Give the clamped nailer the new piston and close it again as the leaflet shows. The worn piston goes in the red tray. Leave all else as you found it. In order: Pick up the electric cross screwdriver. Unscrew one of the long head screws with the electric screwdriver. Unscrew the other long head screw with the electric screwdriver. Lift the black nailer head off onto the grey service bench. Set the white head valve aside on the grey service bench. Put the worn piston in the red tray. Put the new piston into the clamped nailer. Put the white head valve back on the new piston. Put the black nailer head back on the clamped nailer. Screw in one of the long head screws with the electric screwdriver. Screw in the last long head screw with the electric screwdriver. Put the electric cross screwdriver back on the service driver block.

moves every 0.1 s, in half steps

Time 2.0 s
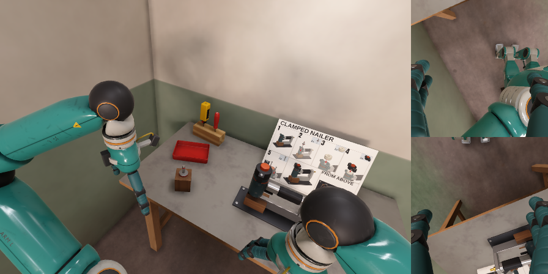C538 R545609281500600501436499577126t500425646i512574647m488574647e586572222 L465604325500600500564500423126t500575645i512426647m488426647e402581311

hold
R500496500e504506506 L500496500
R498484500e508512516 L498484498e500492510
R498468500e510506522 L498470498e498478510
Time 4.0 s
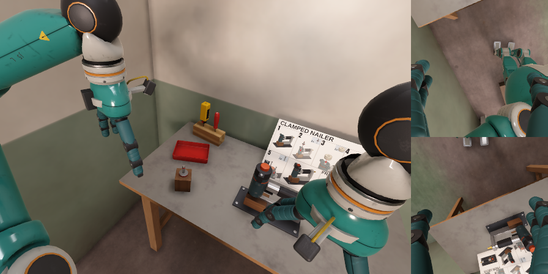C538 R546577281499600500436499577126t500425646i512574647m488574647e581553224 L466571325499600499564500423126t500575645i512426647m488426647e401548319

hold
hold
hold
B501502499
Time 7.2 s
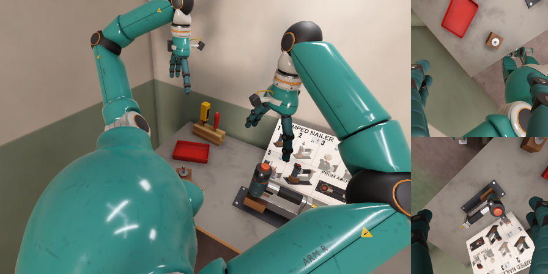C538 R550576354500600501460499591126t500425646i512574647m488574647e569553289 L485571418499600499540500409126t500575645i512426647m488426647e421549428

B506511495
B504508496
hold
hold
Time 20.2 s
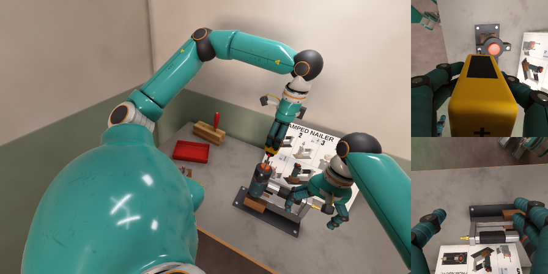C538 R585617324500600500412500547092t500445645i512554647m488554647e579571251 L565594370499600501554500584036t500528645i512475647m488475647e504537412

L500520500
L500518500
L500520500
R500502500 L500520502
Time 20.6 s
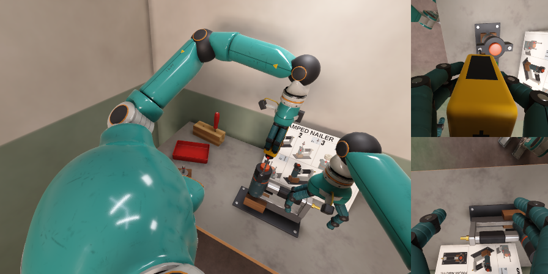C538 R584617324500600500412500547092t500445645i512554647m488554647e579571251 L565596370500600501554499584036t500527645i512474646m488475646e504538412

hold
hold
hold
hold
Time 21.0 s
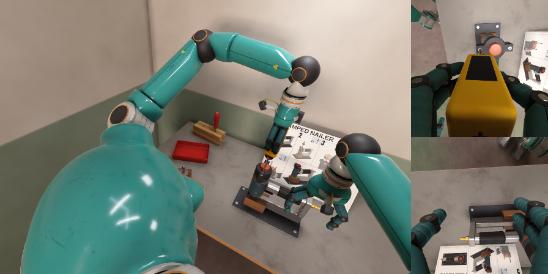C538 R584618324500600500412500547092t500445645i512554647m488554647e580571251 L565597370500600501554500584036t500527645i512475646m488475646e504538412

hold
L498512502
hold
L500510502
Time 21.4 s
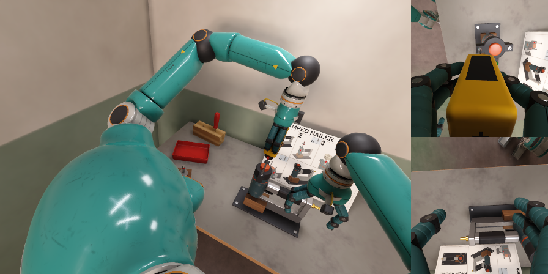C538 R584617324500600500412500547092t500445645i512554647m488554647e579571251 L565596370500600501555499584036t500527645i512475646m488475646e504538412

hold
hold
hold
hold
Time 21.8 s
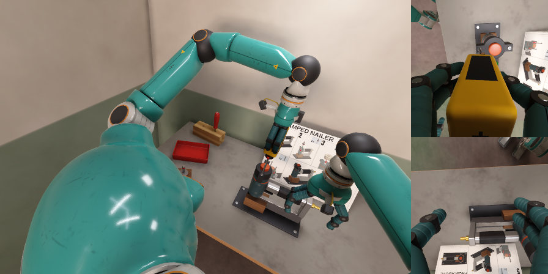C538 R584617324500600500412500547092t500445645i512554647m488554647e579571250 L565596370500600501554499584036t500527645i512475646m488475646e504538412

hold
L498510502
hold
L500508502
